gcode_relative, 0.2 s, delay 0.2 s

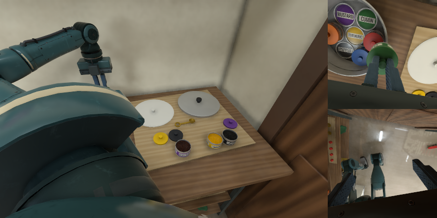R 338 -238 251, 0 0 -100, 1 -100 0, 110. L 165 653 154, -1 0 -100, 92 -40 -1, 14. Base. Head 55 40. Camera 77 70 484, 43 63 -65, 82 -57 0

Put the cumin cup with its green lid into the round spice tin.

T2 G91 G1 X-14.1 Y16.0 Z-2.5 A0.0 B0.0 C0.0 S0.0
